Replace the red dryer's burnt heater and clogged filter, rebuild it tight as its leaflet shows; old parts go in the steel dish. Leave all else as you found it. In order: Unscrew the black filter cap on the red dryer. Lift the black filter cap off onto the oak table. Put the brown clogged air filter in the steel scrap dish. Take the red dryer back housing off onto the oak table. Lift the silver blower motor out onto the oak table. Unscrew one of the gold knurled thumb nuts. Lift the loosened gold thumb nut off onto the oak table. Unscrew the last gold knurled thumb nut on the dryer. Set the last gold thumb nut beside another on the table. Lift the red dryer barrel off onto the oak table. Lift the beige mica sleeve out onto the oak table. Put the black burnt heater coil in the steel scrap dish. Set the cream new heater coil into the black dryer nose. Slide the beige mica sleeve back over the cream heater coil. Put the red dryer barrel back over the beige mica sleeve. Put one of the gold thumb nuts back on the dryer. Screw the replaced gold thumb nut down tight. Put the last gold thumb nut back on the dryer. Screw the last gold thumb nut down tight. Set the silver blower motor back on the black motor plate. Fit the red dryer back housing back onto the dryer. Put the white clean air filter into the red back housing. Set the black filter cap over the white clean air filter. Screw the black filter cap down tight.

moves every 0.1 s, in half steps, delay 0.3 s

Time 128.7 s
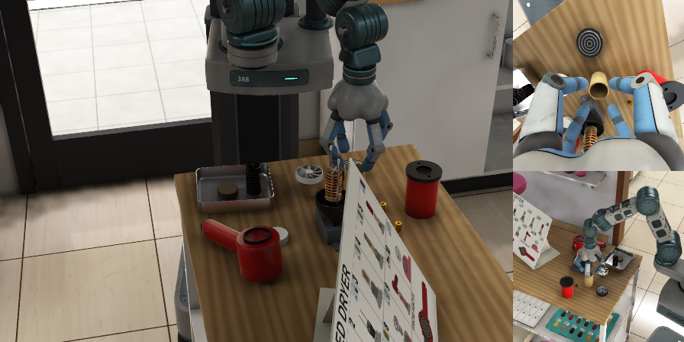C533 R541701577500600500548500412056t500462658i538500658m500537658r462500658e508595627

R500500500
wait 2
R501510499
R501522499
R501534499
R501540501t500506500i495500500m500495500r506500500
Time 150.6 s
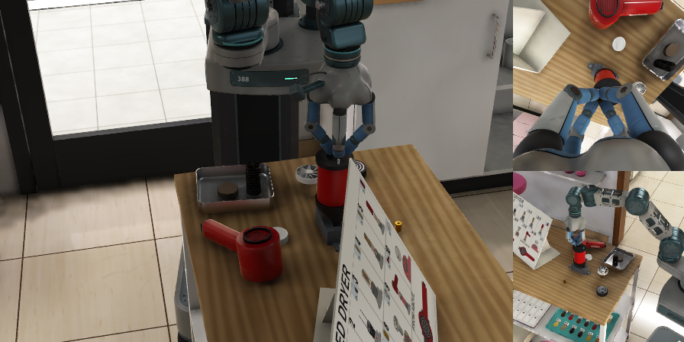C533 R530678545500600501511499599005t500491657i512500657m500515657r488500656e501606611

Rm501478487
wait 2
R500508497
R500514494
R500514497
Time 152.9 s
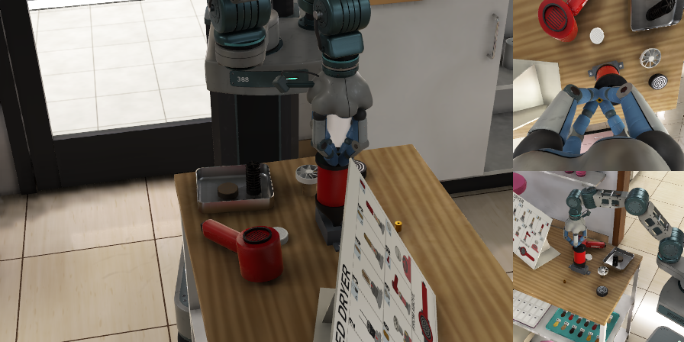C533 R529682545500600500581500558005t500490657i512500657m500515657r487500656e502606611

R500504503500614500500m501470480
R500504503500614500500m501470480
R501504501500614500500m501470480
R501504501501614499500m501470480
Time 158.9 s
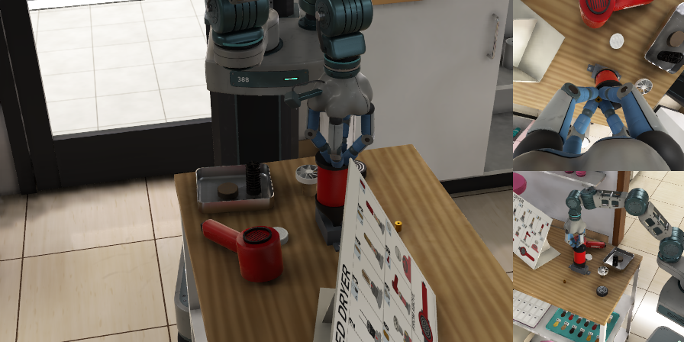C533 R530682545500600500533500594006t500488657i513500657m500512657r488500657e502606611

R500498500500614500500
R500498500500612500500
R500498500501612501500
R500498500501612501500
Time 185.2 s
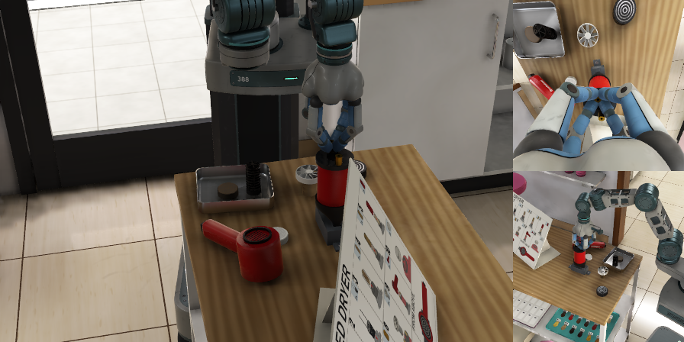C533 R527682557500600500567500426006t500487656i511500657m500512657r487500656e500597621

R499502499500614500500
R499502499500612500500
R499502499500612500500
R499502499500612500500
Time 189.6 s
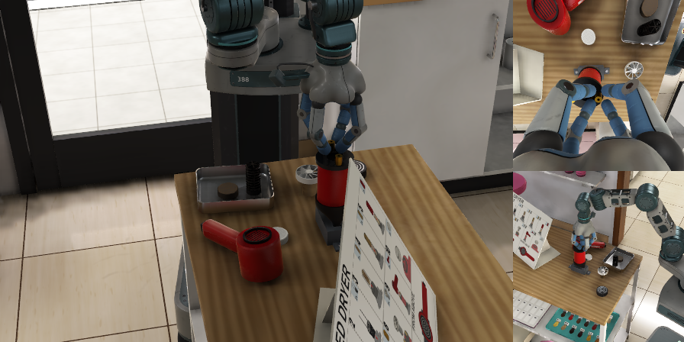C533 R527682557500600500549500587018t500482658i519500657m500519657r481500658e497599620

Rt500501500i495500500m500495500r505500500
R499500501500500500500t500499499i494500499m500501500r500500499
Rt500509495i490500494m500490494r512500493
Rt500517491i480500487m500480487r523500486
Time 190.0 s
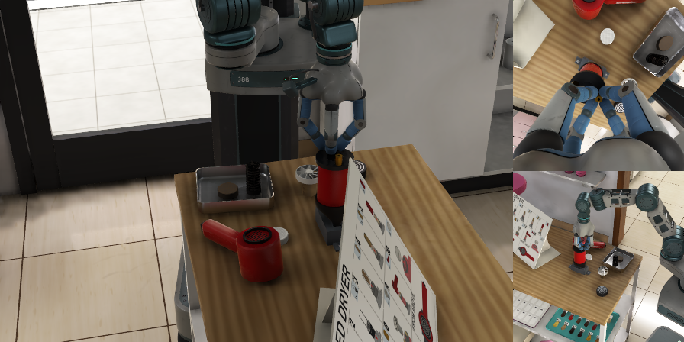C533 R527682557500600500511500599010t500486658i515500658m500515658r486500659e496600620

R500500500500508500500m500480488
R500498500500546500500m500481489
R500498500500588500500t500514493e500500500
R500498500500608500500t500515492i480500488m500480488r523500486
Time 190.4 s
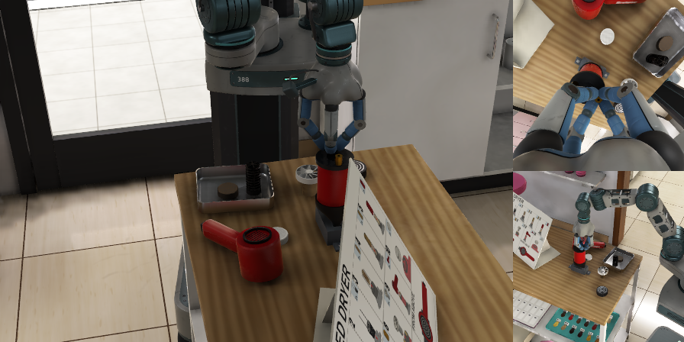C533 R527682557500600500511500599006t500488657i512500657m500513656r487500657e496600620

R500498500500612500500t500516491i477500485m500477486r525500484
R500498500500614500500t500518489i475500483m500474484r528500481
R500498500500614500500t500519489i473500482m500473483r529500481
R500498500500612500500
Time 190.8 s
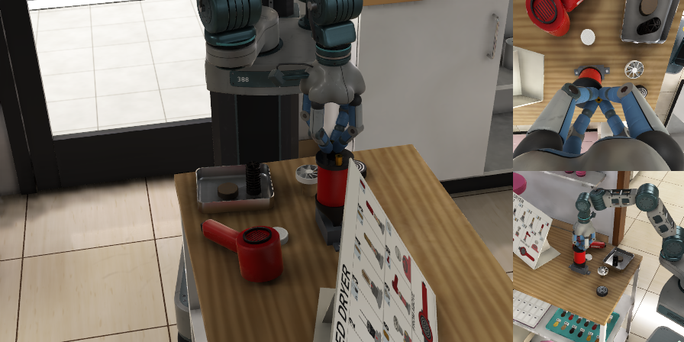C533 R527682557500600500568500574006t500488657i512500657m500513656r487500657e496600620

R500498500500612500500
R500498500500612500500
R500498500500612500500
R501498499500612500500
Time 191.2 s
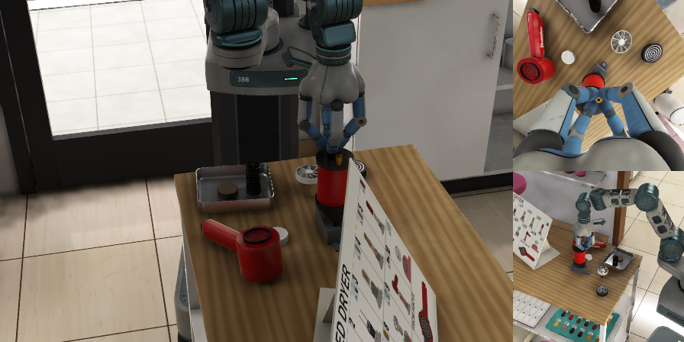C533 R527682557500600500600500500006t500488657i512500657m500513656r488500657e498598620

R501498499500614500500
R500498500500614500500
R500498500500612500500
R499498499500612500500
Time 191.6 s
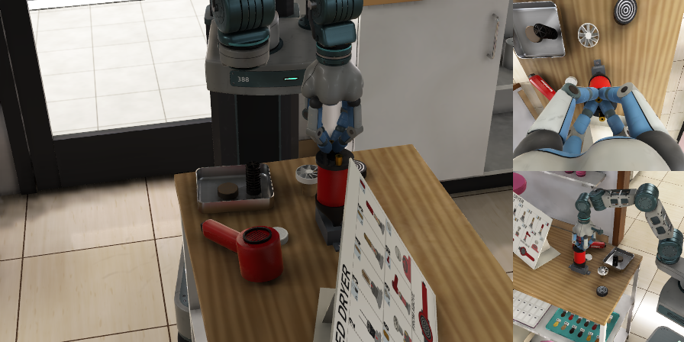C533 R527682557500600500567500426006t500488657i512500657m500513656r488500657e500597621

R499498499500612500500
R499498499499612499500
R499498499499612499500
R499498499500612500500e506498500
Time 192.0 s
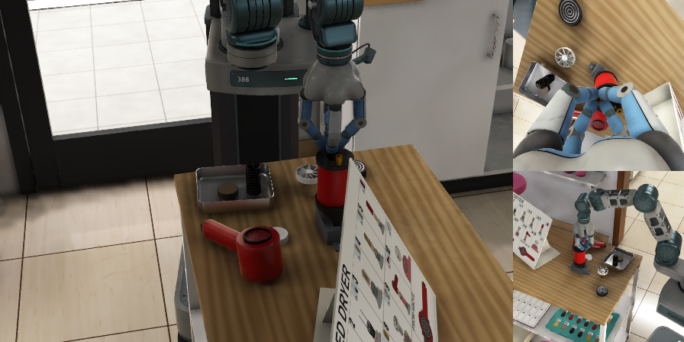C533 R527682557500600500491500400006t500488657i512500657m500513656r488500657e503597622

R499498499500614500500
R499498499500614500500
R499498499500612500500
R499498499500612500500
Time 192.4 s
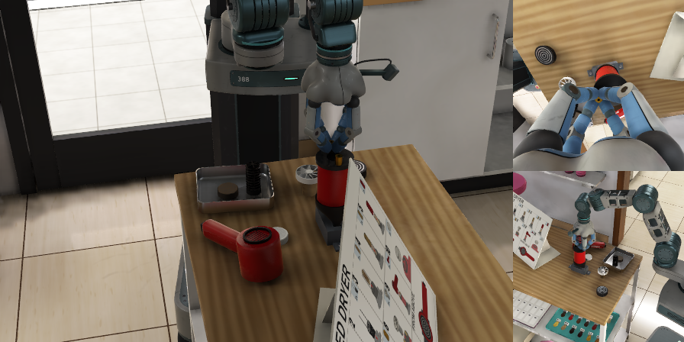C533 R527682557500600500414500448006t500488657i512500657m500513656r487500657e505596622

R499498501499612501500t500515492i480499488m499480488r523499486
R499498501499612501500t500505497i493500496m500493496r508500496
R499498501500606500500t500499500i501500500m500501500r499500500
R499498501500568500500t500497500i503500500m500503500r497500500
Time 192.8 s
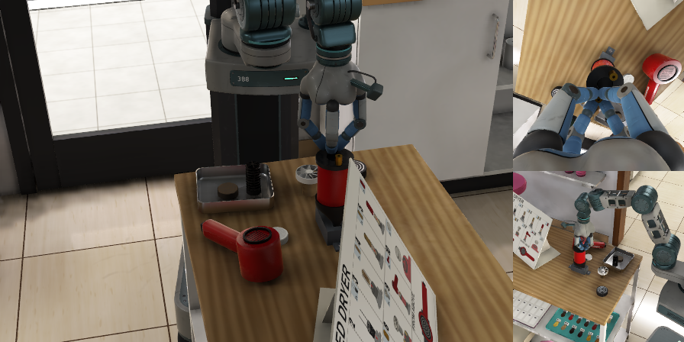C533 R527682557500600500402500518006t500488657i512500657m500513656r487500657e508596623

Rt500496500i505500500m500505500r495500500
R500500500t500493499i507500499m500508500r493500499
Rt500493500i505500500m500504501r495500500
Rt500496500r497500500
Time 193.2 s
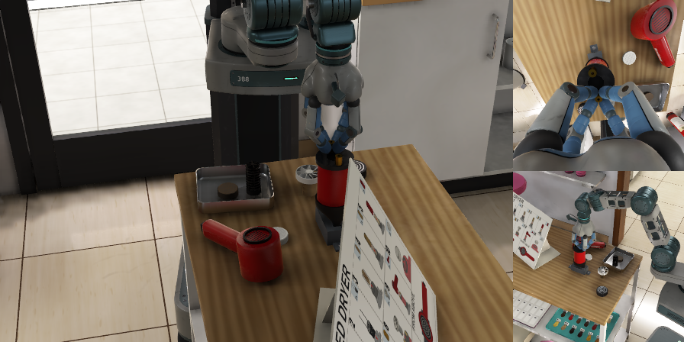C533 R527682557500600500430500571012t500485658i515500657m500516657r484500658e510595624

R500500500500492500500
R499500501500454500500t500501500
R499500501500412500500
R500500500500392500500
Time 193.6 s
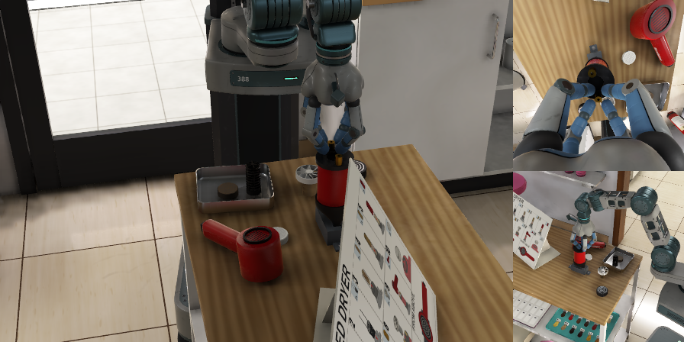C533 R527682557500600500429500571023t500478657i520500657m500521658r479500657e510596624

R500498500500388500500
R500498500500388500500
R500500500500388500500m500501500
R500500500500388500500
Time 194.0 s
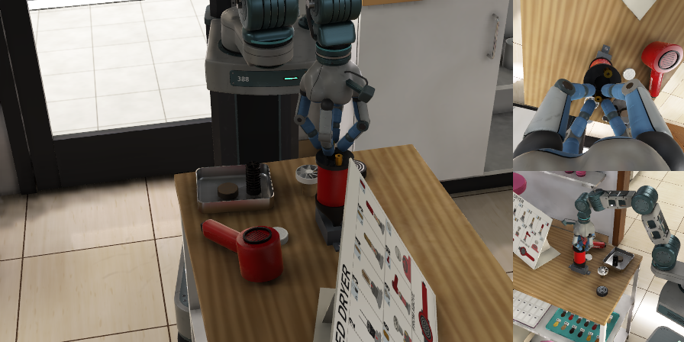C533 R527682557500600500401500515022t500479657i521500657m500521658r479500658e509595623

R500500500500388500500
R500500500500388500500
R500500500500386500500
R500500500501386501500
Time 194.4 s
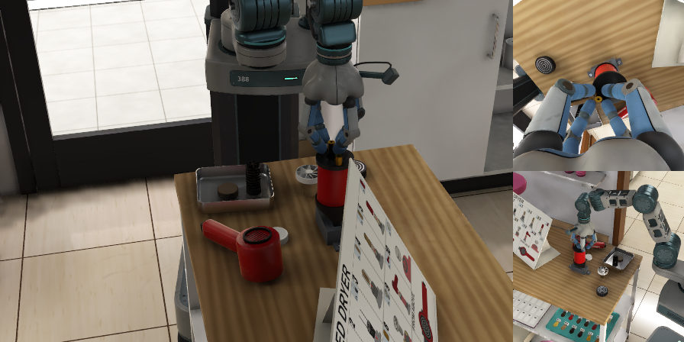C533 R527682557500600499429500430023t500479657i521500657m500521658r479500658e505596623

R499500499501388501500
R500500500501388499500
R500500500501388499500e480506494
R500500500500388500500
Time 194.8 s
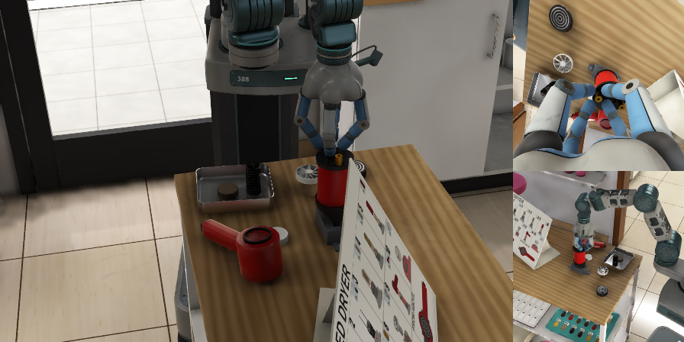C533 R527682557500600500494500400023t500479657i521500657m500521658r479500658e504596622

R500500500500388500500
R500500500500388500500
R500498500500388500500
R500500500500388500500
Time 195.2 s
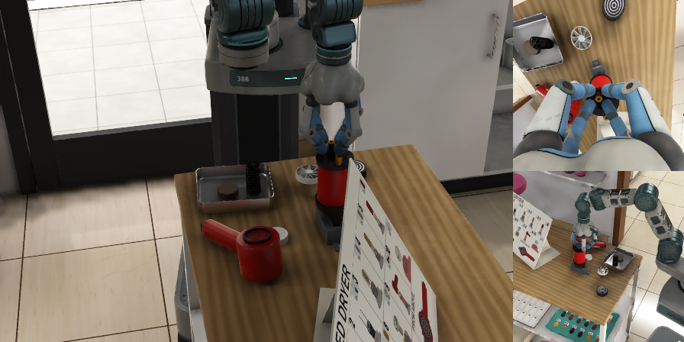C533 R527682557500600500569500428023t500479657i521500657m500521658r479500658e500597621

R500500500500388500500
R500500500500388500500
R499500501500388500500
R499500501500388500500
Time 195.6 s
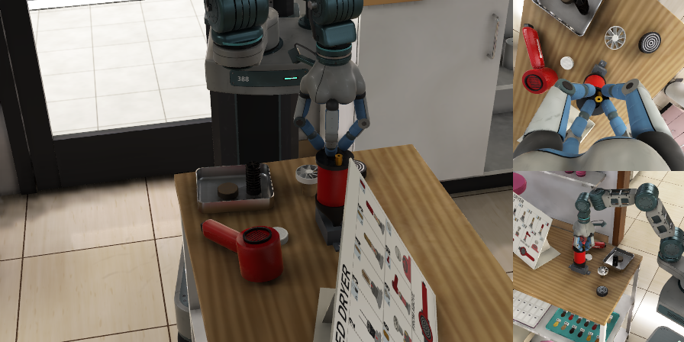C533 R527682557500600500600500502023t500479657i521500657m500521658r479500658e498598620

R500500500500388500500t500504500i496500500m500494500r505500500
R500500500500388500500
R500500500500396500500t500505500i496500500m500494500r505500500
R500498500499434499500t500505500i496500500m500494500r505500500
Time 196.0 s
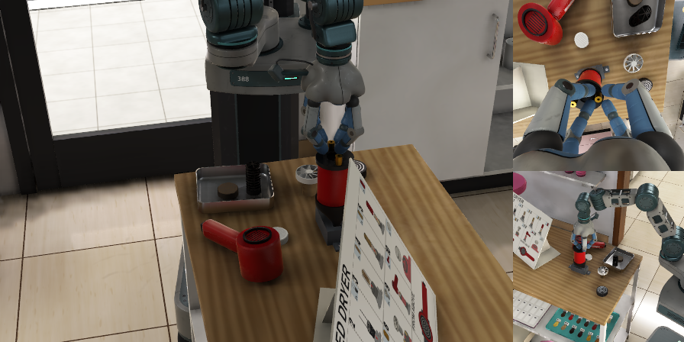C533 R527682557500600500566500575023t500479657i520500657m500521658r479500658e497599620

R500500500499474499500t500505500i496500500m500494500r505500500
R500500500500496500500t500503500i496500500m500499499r506500500
Rt500501499i499500500m500496498r502500499
Rt500508495i489500494m500485492r513500493
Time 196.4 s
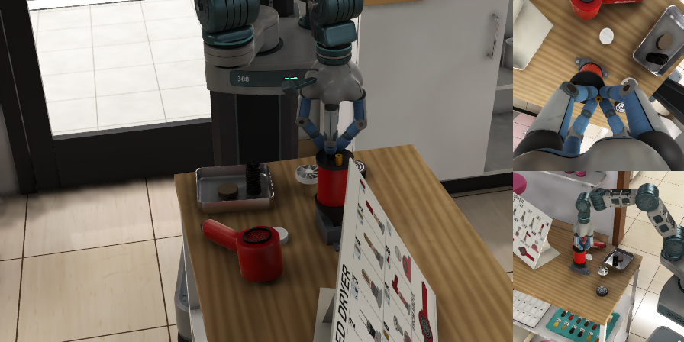C533 R527682557500600500511500599010t500486658i515500657m500514659r485500658e496600620

Rt500515491i478500486m500474485r523500485
Rt500520488i472500481m500469479r530500479
R499500499500524500500t500519489
R499498499500568500500r528500481
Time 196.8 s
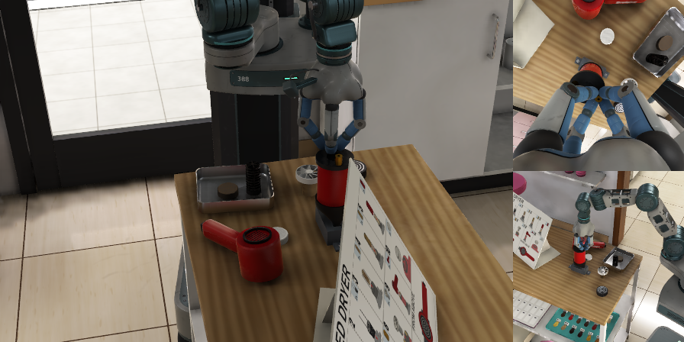C533 R527682557500600500511500599008t500487657i514500657m500513658r487500658e496600620

R500498500500602500500
R500498500500612500500
R500498500500612500500
R500498500500612500500
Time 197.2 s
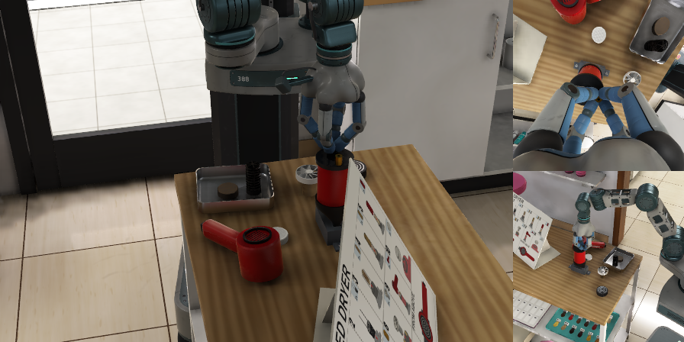C533 R527682557500600500542500591006t500488656i513500656m500512658r488500657e496600619

R500498500500612500500
R500498500500614500500e504500502
R500498500501614501500
R500498500501612501500
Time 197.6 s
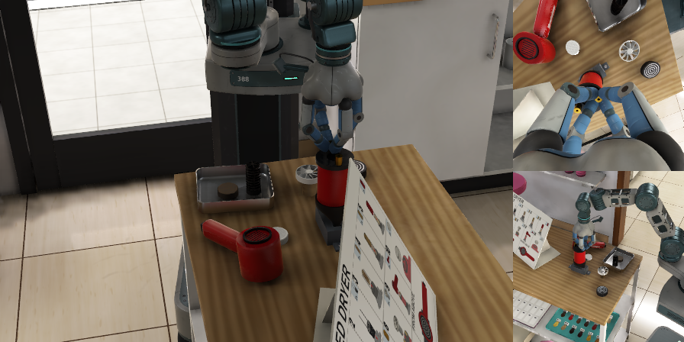C533 R527682557501600500595500530006t500488656i513500656m500512658r488500657e498598620

R500498500500612500500
R500498500500612500500
R500498500500612500500
R500498500500612500500
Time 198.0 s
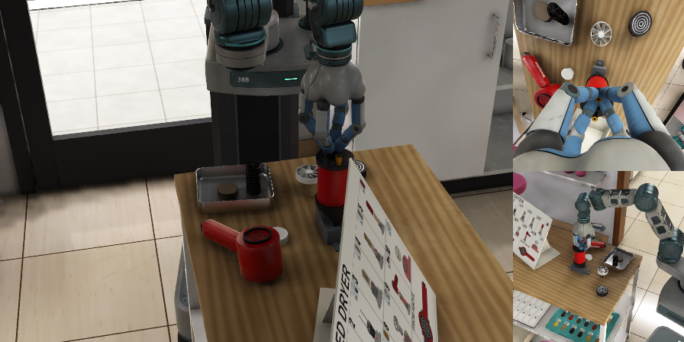C533 R527682557500600500587500450006t500488656i513500656m500512658r488500657e499598620

R500498500500612500500
R500498500500612500500
R500498500500612500500
R500498500500612500500
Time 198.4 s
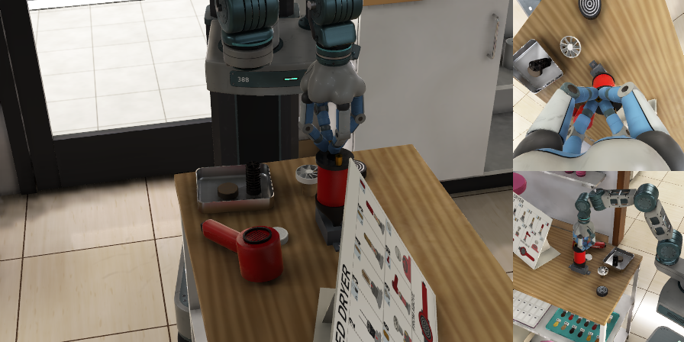C533 R527682557500600500522500402006t500488656i513500656m500512658r488500657e501597621

R500498500500614500500
R500498500500614500500
R500498500500612500500
R500498500500612500500
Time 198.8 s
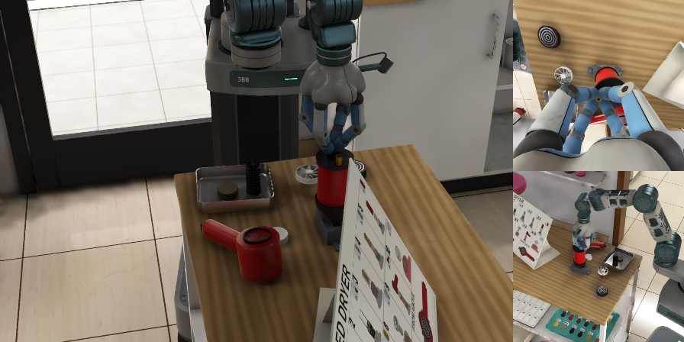C533 R527682557500600500434500425006t500488656i513500656m500512658r488500657e505596622

R500498500500612500500e507498502
R500498500500612500500
R500498500500612500500t500509495i486500492m500484491r515500491
R500498500499612501500t500501500i501500500m500501500r501500500
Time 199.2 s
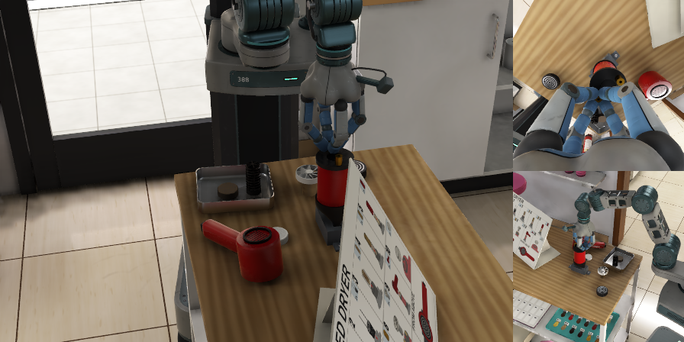C533 R527682557500600500400500498006t500488656i513500656m500512658r488500657e507596623

R500498500499588501500t500498500i502500500m500502500r498500500
R500498500500544500500t500496500i504500500m500504500r496500500
R499500499500512500500t500494500i506500500m500507499r493500499
Rt500494500i506500500m500507499r493500499
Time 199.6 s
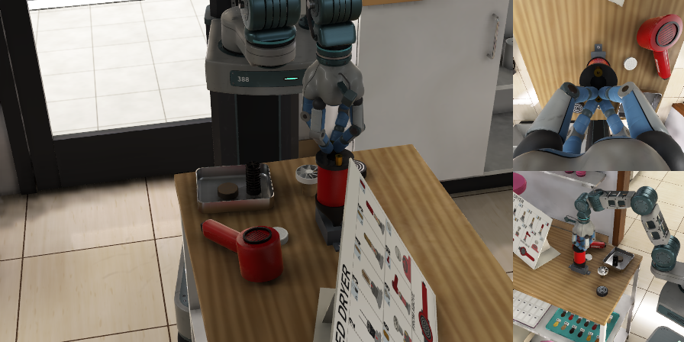C533 R527682557500600500422500563009t500486657i514500657m500514658r486500658e509596623

Ri503500501m500504500r496500500
R500500503500474500500m500501500
R499500501500430500500
R500498500500400500500
